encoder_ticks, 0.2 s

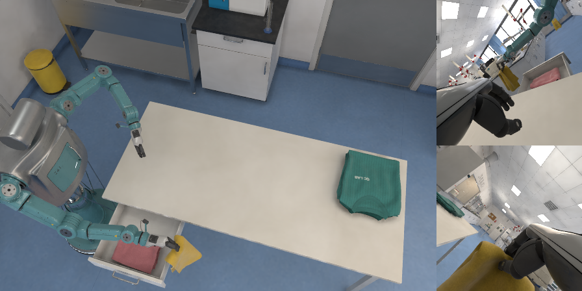R joints 56 7 -22 46 -24 -16 46, 792 -207 1001, 71 0 -71, 71 0 71, 6, tips 16 32 124, 22 51 126, 5 54 125. L joints 33 77 -47 122 91 -26 -25, 426 231 978, 21 -27 -94, -58 74 -34, 30, tips 15 -25 124, 21 -70 125, 4 -70 125. Torso joints 349. Base. Camera 1162 -589 2678, -17 49 -85, 96 29 -3
2687,2123,1792,2567,1777,1871,2569,6,16,32,124,22,51,126,5,54,125,2427,2925,1514,3434,3082,1755,1768,30,15,-25,124,21,-70,125,4,-70,125,349,0,0,2048

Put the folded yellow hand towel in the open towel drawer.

2666,2115,1818,2569,1740,1887,2578,0,19,68,108,18,25,112,5,42,119,2426,2925,1514,3434,3082,1756,1768,30,16,-25,124,21,-70,125,4,-70,125,349,0,0,2048
